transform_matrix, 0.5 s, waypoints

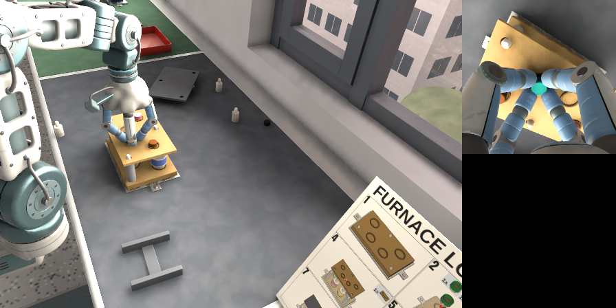R 406 54 106, 0 0 -100, 24 97 0, 16, tips 0 -17 156, 18 0 156, 0 17 157, -17 0 157. Base. Camera 245 -673 667, 40 65 -64, 88 -48 6
matrix: -0.970 0.244 -0.001 0.406 0.244 0.970 -0.001 0.054 0.001 -0.001 -1.000 0.106; gripper: 0.016; thumb: 0.000 -0.017 0.156; index: 0.018 0.000 0.156; middle: 0.000 0.017 0.157; ring: -0.017 0.000 0.157
base: 0.000 0.000 0.000

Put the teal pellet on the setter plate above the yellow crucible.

gripper: 0.032; thumb: 0.000 -0.025 0.157; index: 0.025 0.000 0.157; middle: 0.000 0.026 0.157; ring: -0.025 0.000 0.157
